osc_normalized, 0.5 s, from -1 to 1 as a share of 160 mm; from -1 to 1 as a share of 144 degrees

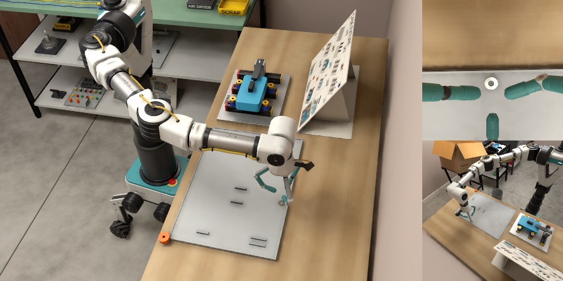R 705 -323 46, 0 0 -100, -39 -92 0, 32, tips 0 -22 167, 19 11 168, -20 11 168. Base. Camera 1021 -1274 1375, -34 60 -72, 91 40 -9

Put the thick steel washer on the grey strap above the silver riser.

[-0.001, -0.003, -0.089, 0.000, 0.000, 0.000, 0.64, 0.000, 0.000, 0.000, 0.000, 0.000, 0.000, 0.000, 0.000, 0.000, 0.000, 0.000, 0.000]
